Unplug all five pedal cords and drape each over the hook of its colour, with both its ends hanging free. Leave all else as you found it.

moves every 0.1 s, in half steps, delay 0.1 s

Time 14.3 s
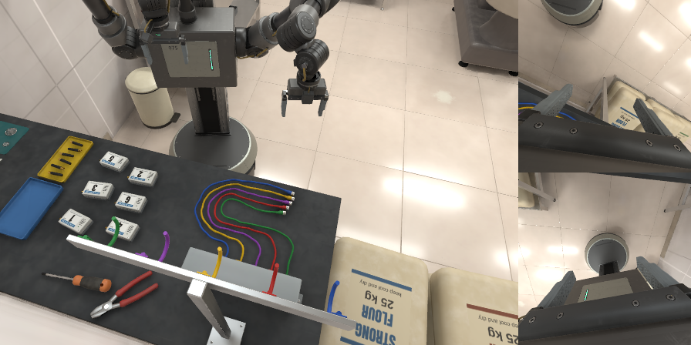C557 R425668469500600500400500496110e361600494 L537687429500600500600500504110e548620491

hold
R500496500 L500496500
R500490500e500490500 L500490500e500490500
R500480500e499480498 L500480500e500480500
R500470500e499468498 L500470500e502468499
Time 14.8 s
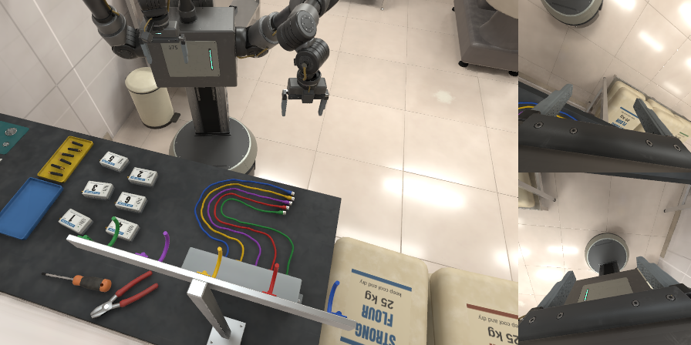C557 R425666468500600500400500496110e362600494 L538685429500600500600500504110e548619491

R498460501e500460500 L500460500e500460500
R498450501e502454504 L500450500e498454501
R501444502e502452510 L498444501e494450501
R501448502e503454505 L498448501e496452500
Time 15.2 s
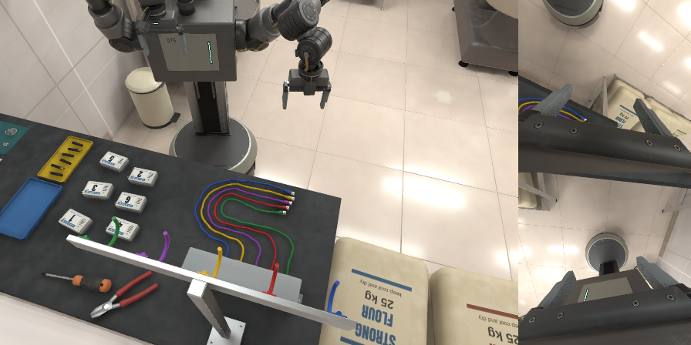C557 R425658468500600500400500496110e361592495 L538676429500600500600500504110e548612491

R500452500e502454504 L500450500e496452502
R499456498e500456500 L500454500e500456500
R499458498e500456500 L500458500e502456499
R500456500e499456498 L500458500e502456499
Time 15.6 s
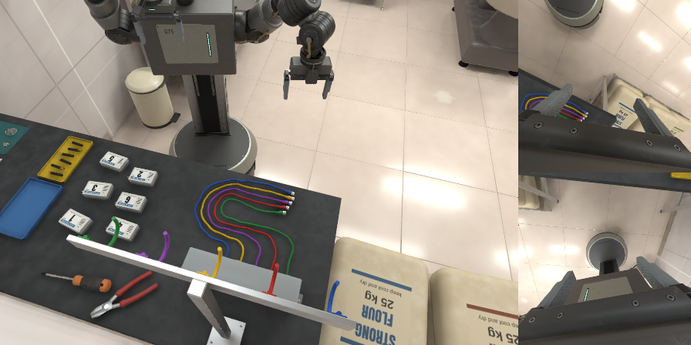C557 R425648468500600500400500496110e362583496 L537666429500600500600500504110e547602491

R500454500e500456500 L500454500e500454500
R500456500e499456498 L498454501e500456500
R498456501e500456500 L498454501e500456500
R500458500e500456500 L500458500e500456500
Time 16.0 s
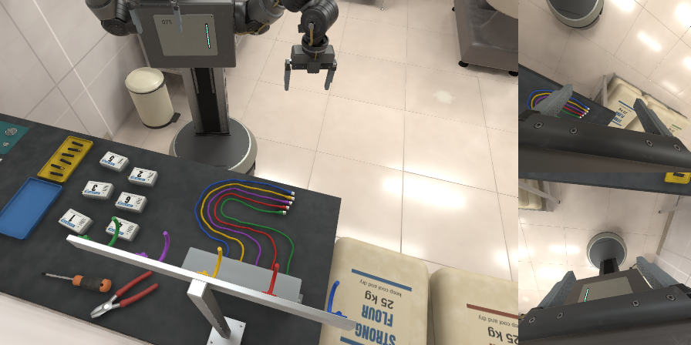C557 R425639468500600500400500496110e362574496 L537658429500600500600500504110e547593491

R500454500e501454502 L500456500e500454500
R500456500e499456498 L500456500e503456501
R501456502e499456498 L500456500e502456499
R500458500e499456498 L500456500e500456500
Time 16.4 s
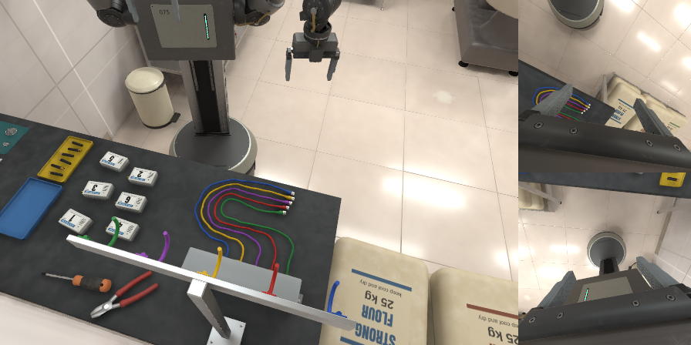C557 R425630468500600500400500496110e362565496 L537649429500600500600500504110e547584491

R500456500e500456500 L500456500e500456500
R498454501e500456500 L500454500e500456500
R498456501e499456498 L500456500e500456500
R500456500e500456500 L498456501e500456500
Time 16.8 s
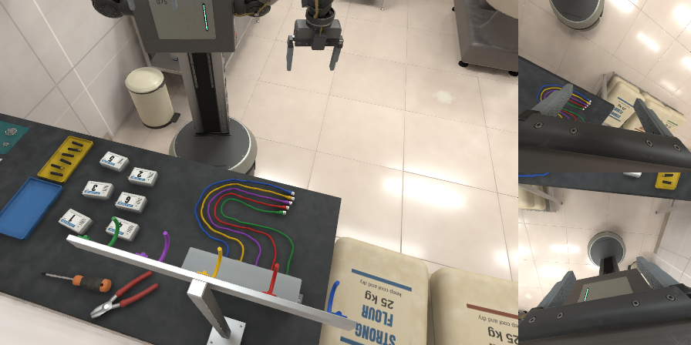C557 R425621469500600500400500496110e362556495 L538640429500600500600500504110e547575491

R500456500e500456500 L498456501e500456500
R500458500e500456500 L500458500e501458502
R500460500e498456496 L500460500e503458501
R500466500e496458491 L500466500e508460498
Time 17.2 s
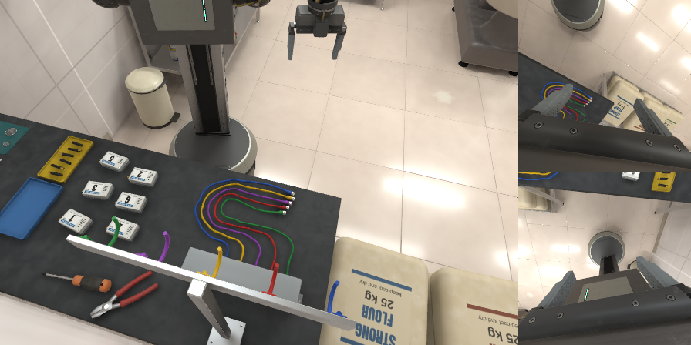C557 R425612468500600500400500496110e362547495 L537631429500600500600500504110e547566491

R500476500e496468491 L500476500e508470498
R500486500e497484495 L500486500
hold
hold
